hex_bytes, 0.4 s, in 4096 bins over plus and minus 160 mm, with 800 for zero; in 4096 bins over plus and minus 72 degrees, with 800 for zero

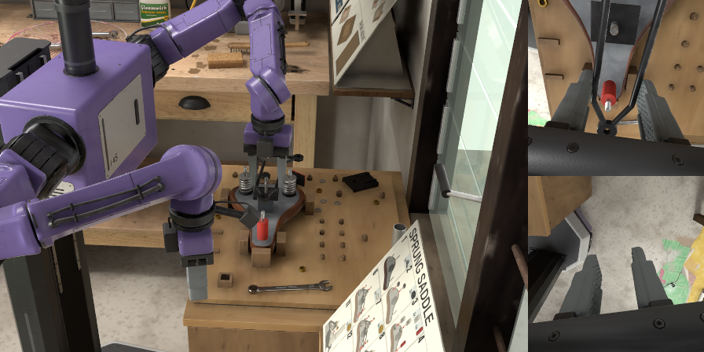R -102 755 885, 0 100 0, 17 0 -99, 34. L 13 825 1311, 1 100 -1, 99 -1 -16, 48. Base. Camera 1793, 0 53 85, 100 -1 0

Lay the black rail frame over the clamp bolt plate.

800800800800800800A438057EB8428037FF7D9987800800800
